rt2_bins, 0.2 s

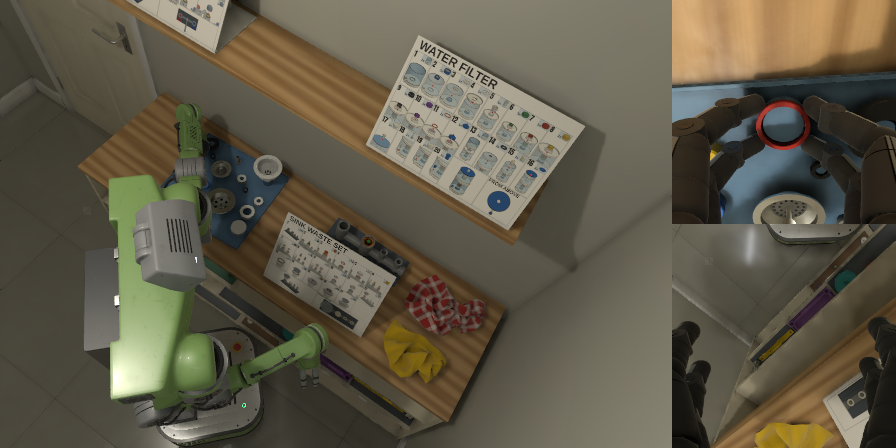R 361 -140 161, 0 0 -100, 0 100 0, 126, tips 18 -74 147, 18 74 147, -18 74 147, -18 -74 147. L 90 778 23, 0 0 -100, 72 69 0, 29, tips 18 22 147, 18 -23 147, -18 -24 146, -18 23 147. Base. Camera 199 -472 1775, 19 43 -88, 97 -20 12

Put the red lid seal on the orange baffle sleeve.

0 128 128 128 128 128 128 0 128 128 128 128 128 128 128 128 128 128 128 128 129 128 131 128 128 128 208 128 128 128 128 128 128 128 128 128 128 128 128 128 128 128
